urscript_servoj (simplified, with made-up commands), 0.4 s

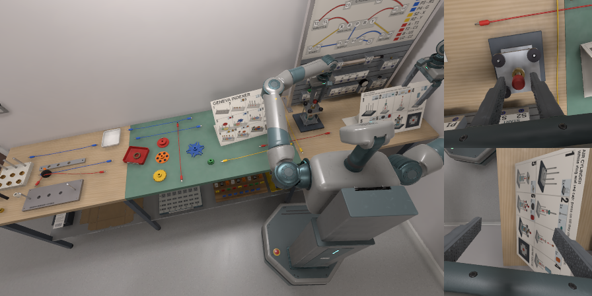R joints 141 65 -112 99 -65 111 -56, 487 -465 345, 0 0 -100, 100 1 0, 128. L joints 106 6 -93 76 -74 93 -101, 632 -56 196, 0 0 -100, -16 99 0, 44. Torso joints 600. Base. Camera -381 449 1192, 58 6 -82, -1 -100 -8
right: servoj([2.4630, 1.1304, -1.9522, 1.7259, -1.1366, 1.9405, -0.9723])
right: rq_move(1)
left: servoj([1.8481, 0.1020, -1.6174, 1.3213, -1.2995, 1.6210, -1.7581])
left: rq_move(168)
set_torso([0.600])
set_base([0.000, 0.000, 0.0000])

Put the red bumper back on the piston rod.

left: servoj([1.8779, 0.0976, -1.5992, 1.3020, -1.2759, 1.6544, -1.7657])
left: rq_move(136)
